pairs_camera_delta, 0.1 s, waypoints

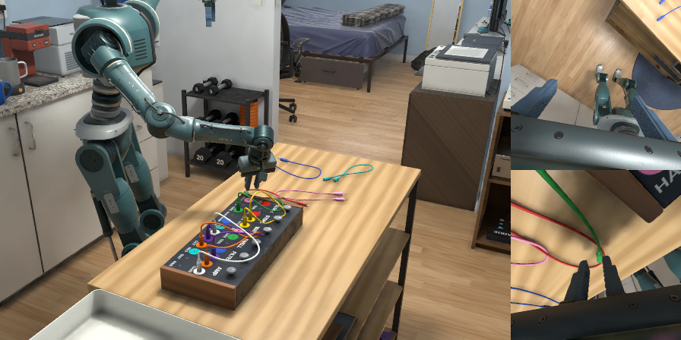R -11 48 1782, -16 68 72, -92 15 -35, 21. L -170 -569 2130, -1 91 41, -4 41 -91, 110. Base. Camera 1621, 1 -91 -41

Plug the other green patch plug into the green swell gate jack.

R: position x=-10 y=+5 z=+13 rotation rx=-7.2 ry=+6.2 rz=-0.2 | L: position x=+0 y=+1 z=+0 | base forward=+0 left=+0 turn_left=+0.0
